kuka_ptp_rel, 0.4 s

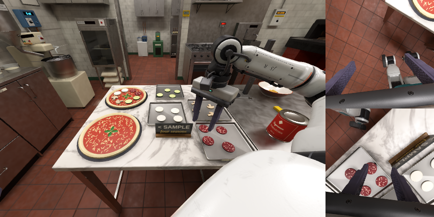R joints 123 89 -102 129 -76 106 -53, 299 -373 129, 0 1 -100, 100 8 0, 59. L joints 136 49 -111 114 123 -93 60, 369 213 211, 0 0 -100, 0 -100 0, 128. Torso joints 365. Base. Head -37 38. Camera 139 -52 447, 63 -48 -61, -61 -80 0

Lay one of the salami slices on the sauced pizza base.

R: PTP_REL {A1 2.64, A2 9.88, A3 -4.10, A4 1.38, A5 -5.28, A6 2.12, A7 7.92}
L: PTP_REL {A1 -0.12, A2 0.03, A3 -0.08, A4 0.14, A5 -0.15, A6 0.18, A7 0.05}
SET_torso({t1 1.4})
